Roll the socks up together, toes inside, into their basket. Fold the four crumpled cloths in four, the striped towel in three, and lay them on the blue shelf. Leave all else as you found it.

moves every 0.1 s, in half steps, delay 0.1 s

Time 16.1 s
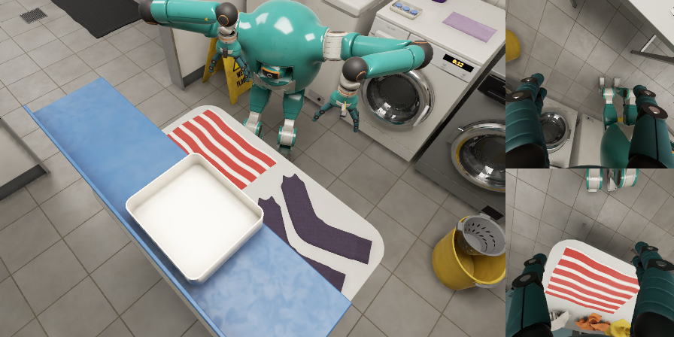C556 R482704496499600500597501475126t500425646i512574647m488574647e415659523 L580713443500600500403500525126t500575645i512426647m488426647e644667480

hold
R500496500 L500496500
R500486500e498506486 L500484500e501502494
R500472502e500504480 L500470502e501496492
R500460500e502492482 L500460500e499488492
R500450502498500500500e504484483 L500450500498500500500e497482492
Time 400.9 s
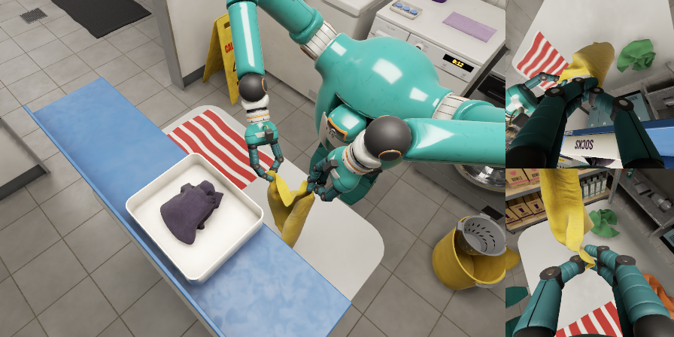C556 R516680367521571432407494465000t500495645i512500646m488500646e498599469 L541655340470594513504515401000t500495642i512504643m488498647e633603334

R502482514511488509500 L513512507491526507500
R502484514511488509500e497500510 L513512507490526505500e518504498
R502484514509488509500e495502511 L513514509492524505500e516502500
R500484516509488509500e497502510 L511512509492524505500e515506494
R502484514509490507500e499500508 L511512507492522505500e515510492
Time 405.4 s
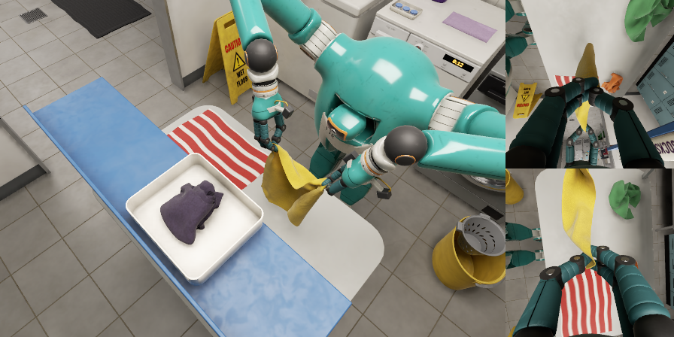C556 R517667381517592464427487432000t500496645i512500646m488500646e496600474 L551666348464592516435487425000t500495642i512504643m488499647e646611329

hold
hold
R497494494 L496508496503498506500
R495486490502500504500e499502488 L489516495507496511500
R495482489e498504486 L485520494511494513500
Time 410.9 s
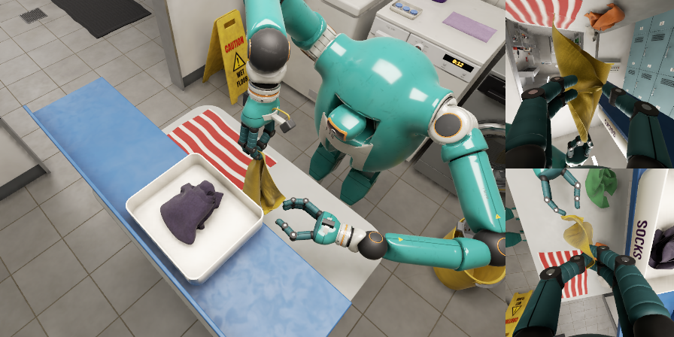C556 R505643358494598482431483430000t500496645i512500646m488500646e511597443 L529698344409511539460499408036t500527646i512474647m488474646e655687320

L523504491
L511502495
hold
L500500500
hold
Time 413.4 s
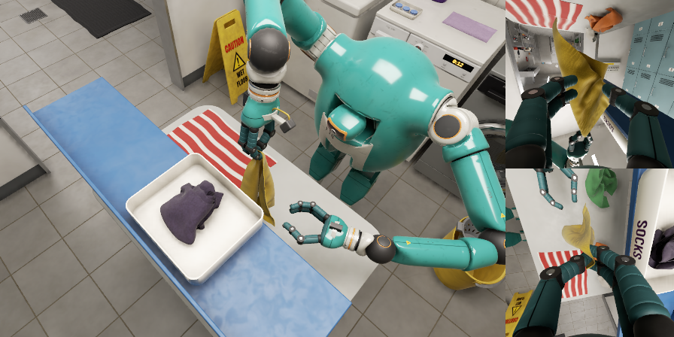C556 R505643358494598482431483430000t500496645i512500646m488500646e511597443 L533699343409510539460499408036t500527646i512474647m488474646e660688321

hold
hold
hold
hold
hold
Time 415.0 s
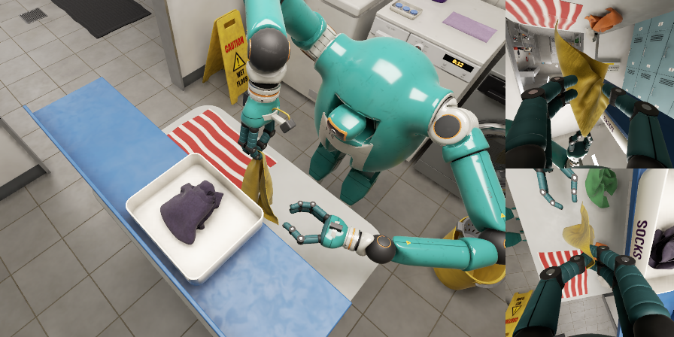C556 R505643358494598482431483430000t500496645i512500646m488500646e511597443 L533699343409510539460499408036t500527646i512474647m488474646e660688321

hold
hold
hold
hold
hold
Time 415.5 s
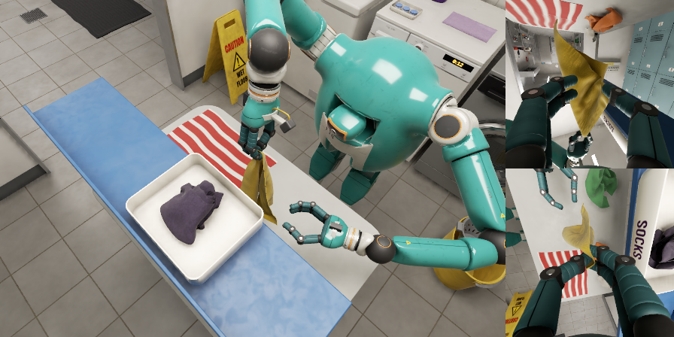C556 R505643358494598482431483430000t500496645i512500646m488500646e511597443 L533699343409510539460499408036t500527646i512474647m488474646e660688321

hold
hold
hold
hold
hold
L503490492498504496500
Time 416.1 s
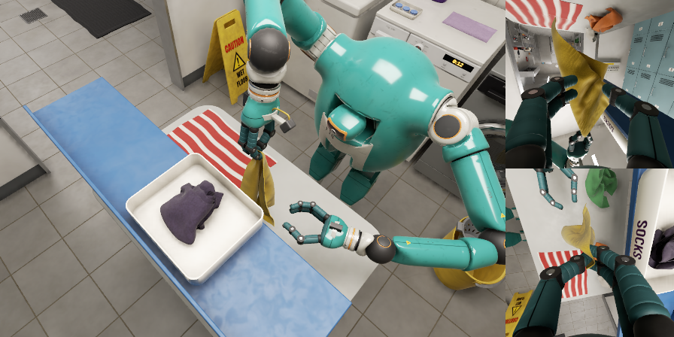C556 R505643358494598482431483430000t500496645i512500646m488500646e511597443 L533699343409510539460499408036t500527646i512474647m488474646e660688321

L506480483495506492500
L506474477495508490500
L504476477495510489500
L500474478493510487500
L496472478492512485500
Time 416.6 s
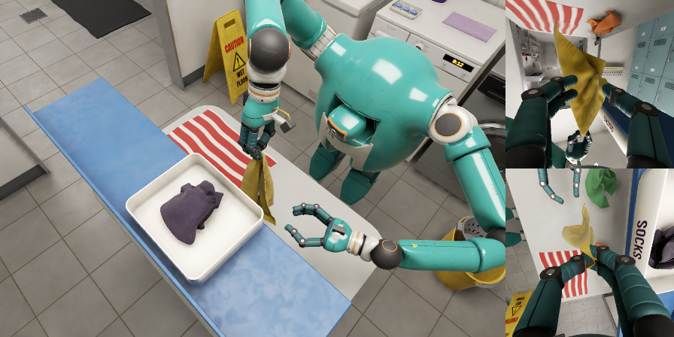C556 R505643358494598482431483430000t500496645i512500646m488500646e511597443 L534694339412518544455499411036t500527646i512474647m488474646e659679318

L490470479490514483500
L481470478490516483500
L469470477490518483500
L462472480488520483500
L463480492489516487500
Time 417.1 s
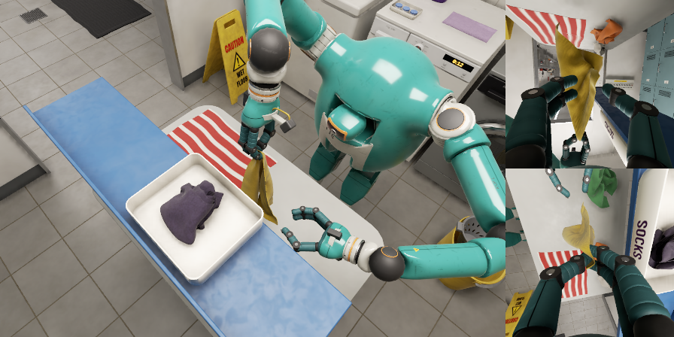C556 R505643358494598482431483430000t500496645i512500646m488500646e511597443 L530687333423534554443499418036t500527646i512474647m488474646e648668315

R500500500 L468490503493510491500
L473502513497506494500
L476508517
L476514519
L476514521
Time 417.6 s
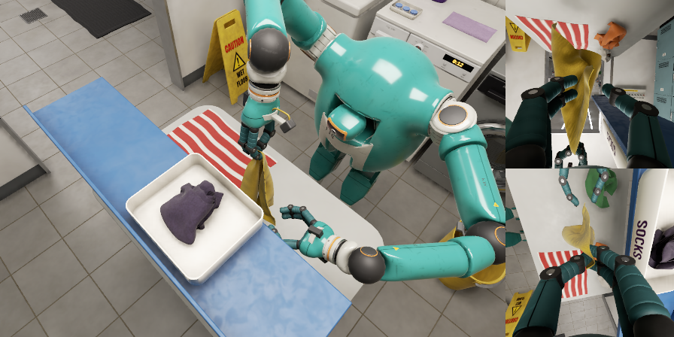C556 R505643358494598482431483430000t500496645i512500646m488500646e511597442 L522685334431543558435500424036t500527646i512474647m488474646e635665314

L478516519
L482518518
L489512511
hold
hold
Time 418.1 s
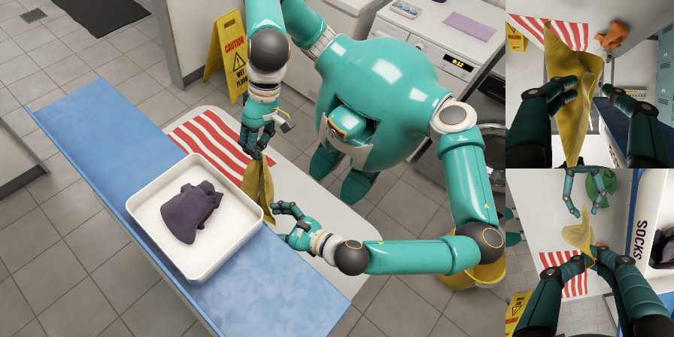C556 R505643358494598482431483430000t500496645i512500646m488500646e511597442 L517689339431543558435499424036t500527646i512474647m488474646e630667315

hold
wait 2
L502502498t500495500i500506500m500505500
hold
L504502498t500495500i500506500
Lt500495500i500506500m500505500
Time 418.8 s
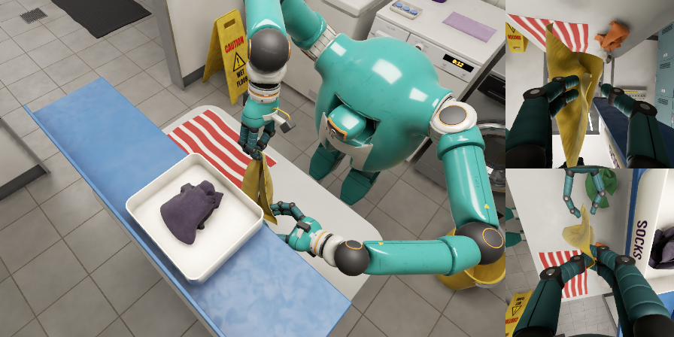C556 R505643358494598482431483430000t500496645i512500646m488500646e511597442 L517689338431543558435499424032t500525646i512476647m488476646e631667315

L502502498t500495500i500506500m500505500
Lt500495500i500506500
L500500500t500495500i500506499m500505500
Lt500495500i500506499m500505500
Lt500495500i500506500
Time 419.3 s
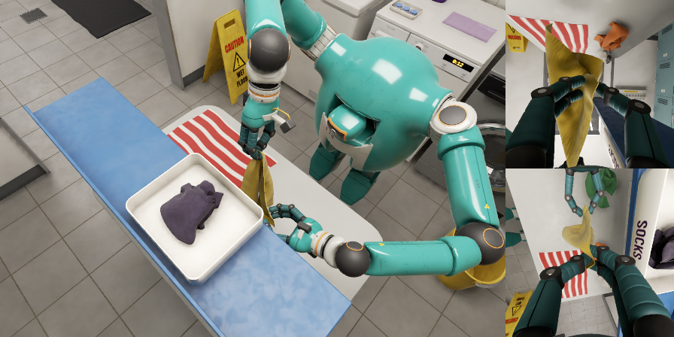C556 R505643358494598482431483430000t500496645i512500646m488500646e511597442 L517690338431543558435499424015t500517646i512486647m488483646e631667314

R500504504500500498500 L506498499496500498500t500495500i500505500m500505500
R501510510498500498500 L516494500493500495500t500495500i500505500m500505500
R500514516498500496500 L524488501491500493500t500495500i500505500m500505500
R502516518498500496500 L526486503489500491500t500495500i500505500m500505500
R502518520497500494500 L528488503487498489500t500495500i500505500m500505500
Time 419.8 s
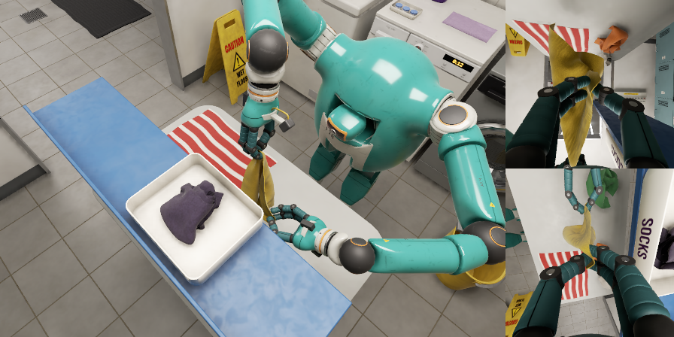C556 R505645360495598480430483430000t500496645i512500646m488500646e509597445 L520688338432547556435498424001t500509646i512493647m488490647e634664314

R504518522495500494500 L531488505487498489500t500495500i500506500m500505500
R505522524495500494500 L533486504487500489500t500494499m500505500
R505524526495500494500 L535486506487500487500t500498499m500506500
R507526525495500492500e482502536 L537484506485500488500t500495498i500505498m500502499
R507528527495500492500e482502538 L539484508482500486500t500482491i500515492m500512494
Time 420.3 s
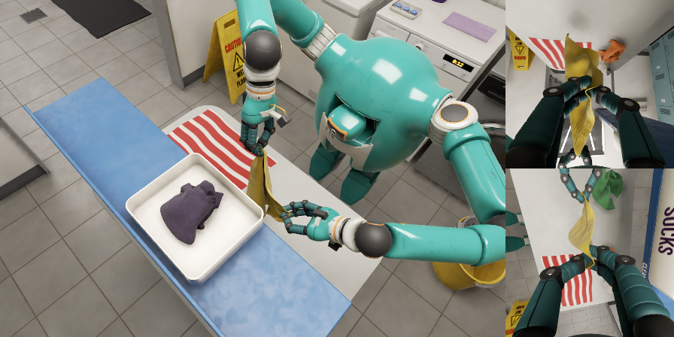C556 R507650366500597476429484431000t500496645i512500646m488500646e504598454 L529685339437560549436495424000t500508647i512495649m488495648e640654314

R509530529495500492500e480506540 L542482512482500486500t500471483i500523487m500520489
R511532531495498492500e480508538 L542482514482498486500t500466477i500529483m500525485
R511534531495500492500 L542488514482498484500i500528483
R513530531493500493500 L540482514484498486500
R513534531495500492500 L538486514486498485500
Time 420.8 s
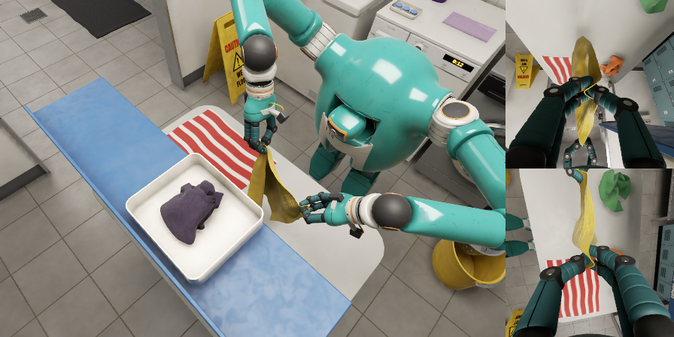C556 R510658374507596471428485432000t500496645i512500646m488500646e499599465 L540681342445575537436490424000t500504645i512497648m488498646e646643316

R513534529497500494500 L538486512487498487500
R515532527497500494500 L536488514487500487500
R515530527495498494500 L534486516487500487500
R513526525495498494500 L530490517489500489500
R513526523497500494500 L528492515489498489500
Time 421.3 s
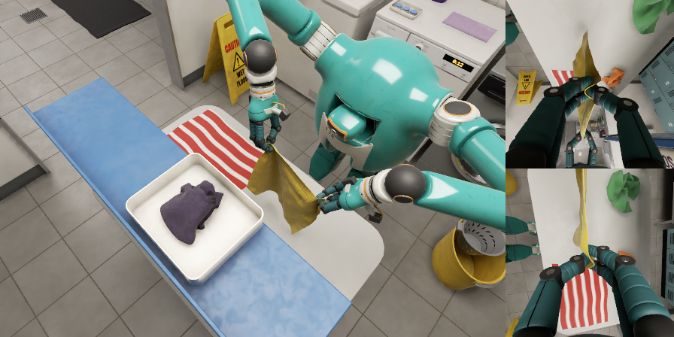C556 R514667381512594467428486432000t500496645i512500646m488500646e494602473 L550678345454585526435488425000t500503645i512497648m488497647e650636317

R512524521e498502516 L524492514491498491500
R512522519498500496500 L521492512491498491500
R512518517 L521494512491500493500
R510520517498500496500 L517496512493500493500
R507514511 L513496509495500494500
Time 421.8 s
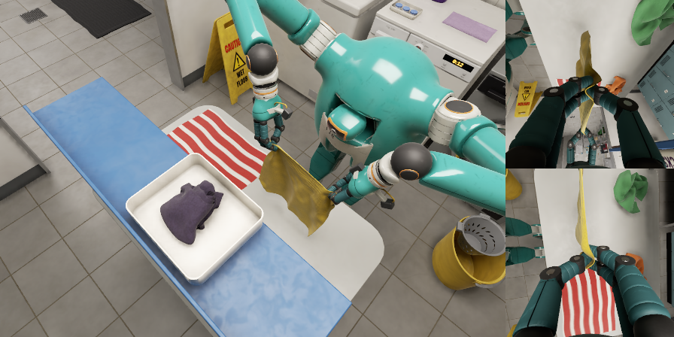C556 R518674387516592465428487432000t500496645i512500646m488500646e493604478 L557676349461591517435486425000t500503645i512497648m488497647e651632319

hold
hold
hold
hold
hold
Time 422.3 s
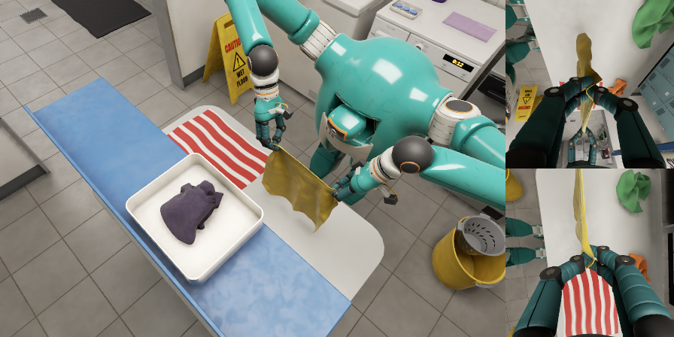C556 R519675388516592464428487432000t500496645i512500646m488500646e492605480 L559675350463592515435486425000t500503645i512497648m488497647e651631319

hold
hold
hold
hold
hold
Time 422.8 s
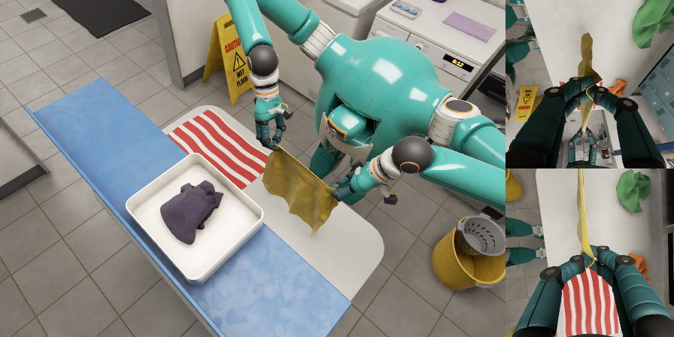C556 R519675388516592464428487432000t500496645i512500646m488500646e492605480 L559675350463592515435486425000t500503645i512497648m488497647e651631319

hold
hold
hold
hold
hold
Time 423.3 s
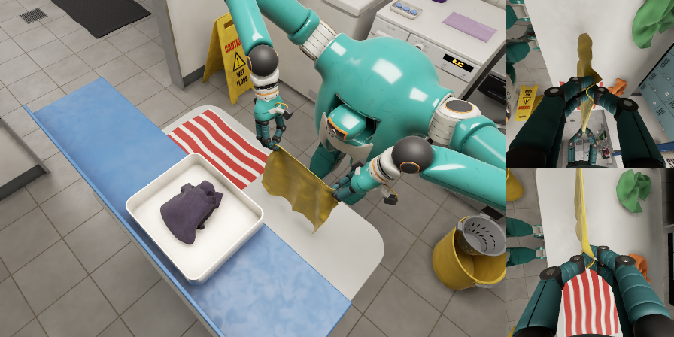C556 R519675388516592465428487432000t500496645i512500646m488500646e492605480 L559675350463592515435486425000t500503645i512497648m488497647e651631319

hold
hold
hold
hold
R498510498 L498508498
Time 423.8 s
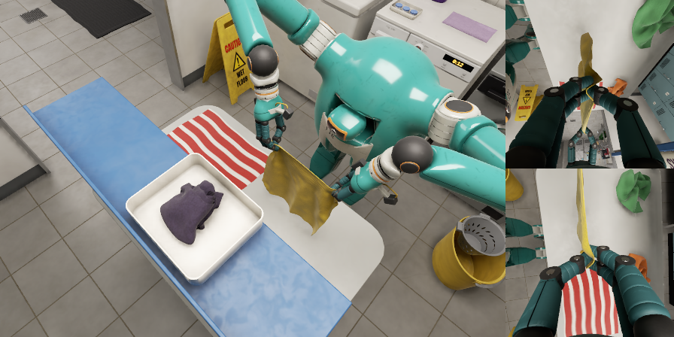C556 R519675388516592465428487432000t500496645i512500646m488500646e492605480 L559675350463592515435486425000t500503645i512497648m488497647e651631319

R496520496 L496518496
R495524492 L493524495
R493522493 L491522493
R491520491 L489520491
R489518489 L489518489
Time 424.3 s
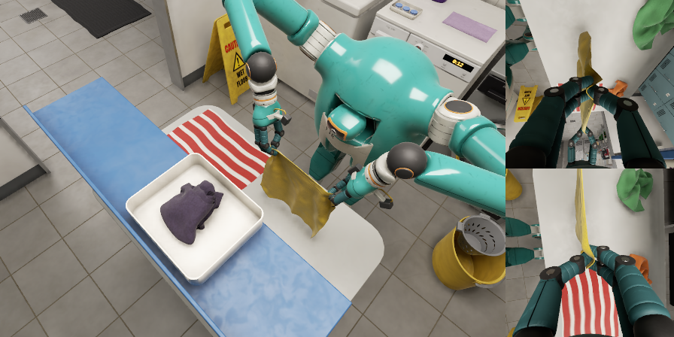C556 R518680387517592465428487432000t500496645i512500646m488500646e491606477 L557680349463592515435487425000t500503645i512497648m488497647e649633318

R484518486 L486518485
R482516482 L482516482
R479516478e498506480 L479516478e486504498
R477516474e498506478 L477516474e484502498
R477518474e495510476 L477518474
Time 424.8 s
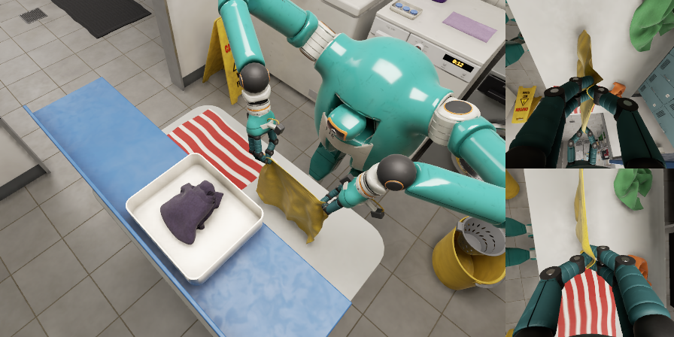C556 R514685383517592465428487432000t500496645i512500646m488500646e490608473 L553684345463592516435487425000t500503645i512498648m488497647e646635317

R477522474e491516477 L477520474
R475526477e493514477 L477524474
R475526477 L475526477
R477530476 L477534476
R477532474 L477532476
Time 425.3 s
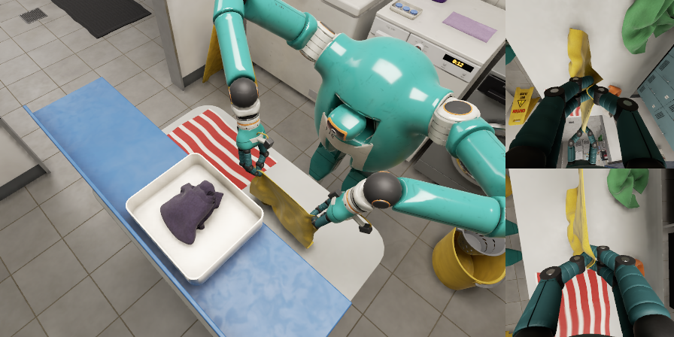C556 R507691376517592465428487432000t500496645i512500646m488500646e488612466 L547690338464592516435487425000t500503645i512498648m488497647e641638316

R477532476 L479532474
R479532478 L479532476
R479532478 L479532478
R480534480 L480532480
R482534480 L482532480
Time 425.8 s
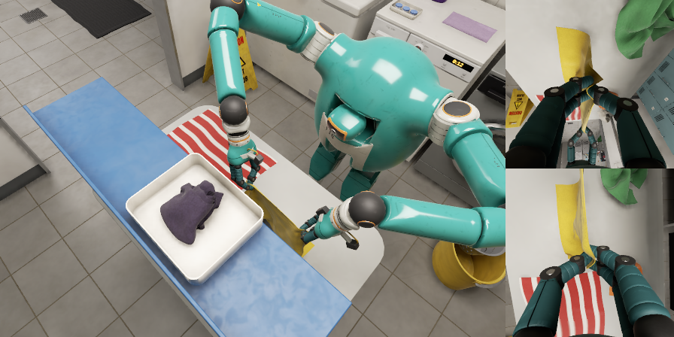C556 R501699370517592465428487432000t500496645i512500646m488500646e486618459 L541699332463592516435487426000t500503645i512498648m488497647e636643315

R482532482 L482532482
R484530484 L484530484
R484528484e498516484 L484528484
R486526485e500514482 L486528485
R487526487 L488526485
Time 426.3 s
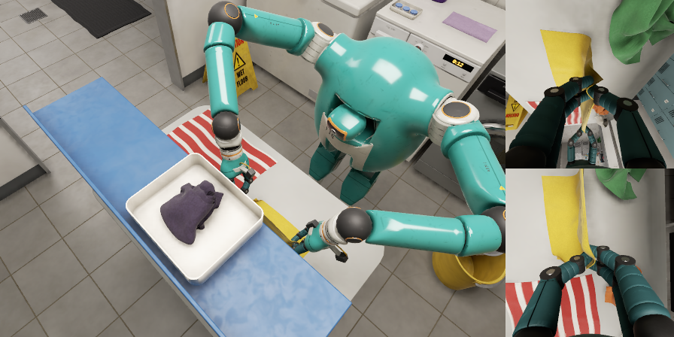C556 R496708365517592465428487432000t500496645i512500646m488500646e485624454 L536708327463592516435487426000t500503645i512498648m488497647e631648315

R489526487 L489526487
R491524489 L489522489
R491522489 L491522491
R491520491 L491522491
R491520491 L493520491
